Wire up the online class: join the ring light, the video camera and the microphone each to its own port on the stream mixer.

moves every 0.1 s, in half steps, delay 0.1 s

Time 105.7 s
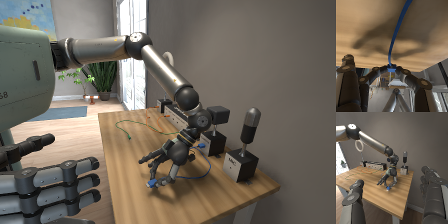C520 R461537300563507577578496437126t500425645i523574647m500574647r477574647e357578251 L495594355449579465554498416014t500516643i523413642m500485646r477413641e470496428

L493480588500442500500i500503502r500499500e471502667
L492480589500440500500i500503502
L492480589501440502500t500481492i500502501r500497498
L492480589501440502500i500499499
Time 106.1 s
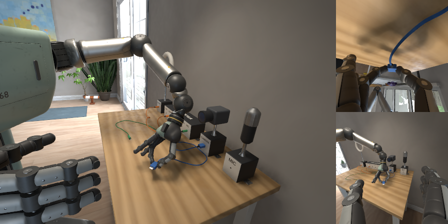C520 R461537300563507577578496437126t500425645i523574647m500574647r477574647e357578251 L494591373469579447585498448015t500517644i523417643m500485646r477414642e460496464

L492482586498442501500
L492484586498442501500i500500499e411528614
L494482585500442500500i500502501e407528600
L491484585501442502500
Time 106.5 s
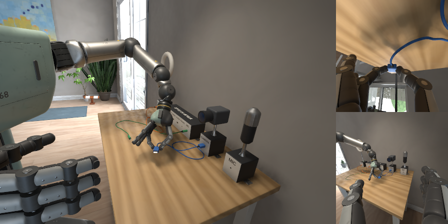C520 R461537300563507577578496437126t500425645i523574647m500574647r477574647e357578251 L493587393496578438600498491015t500517644i523416643m500485646r477414642e441501489

L491486585501440502500i500504502
L492492582500442500500t500479490i500503501m500530484
L494500582500440500500
L494504582501440502500t500481491i500502501m500527486
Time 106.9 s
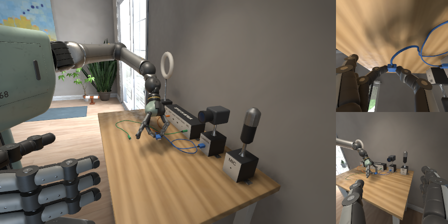C520 R461537300563507577578496437126t500425645i523574647m500574647r477574647e357578251 L492585412523578443593498536015t500517644i523420644m500485646r477414642e419507504

L495504579501442502500t500479490i500502501m500530484
L496506581500440500500t500475487m500535479
L495506579500442500500t500479490i500502501m500530484
L495506579501442502500m500530485
